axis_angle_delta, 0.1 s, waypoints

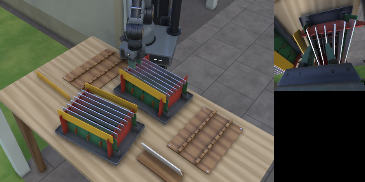R 377 43 997, 0 0 -100, -90 44 1, 36. Base. Camera 1472 341 1952, -68 -18 -71, -26 97 0

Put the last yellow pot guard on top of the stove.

position: 3.0 -7.1 0.0; rotation: -0.48 -0.16 0.86 0.8
base: 0.0 0.0 0.0
